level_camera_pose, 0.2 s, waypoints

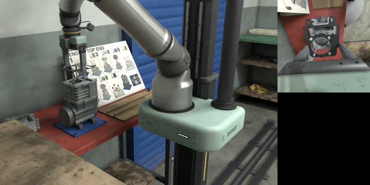R -254 274 1045, 0 100 0, 76 0 -65, 93. Base. Camera 1273, 0 35 94, 100 1 0
R436568511500600500576500435093 B500500500

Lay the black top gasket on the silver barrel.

R436576511501600500576499435089
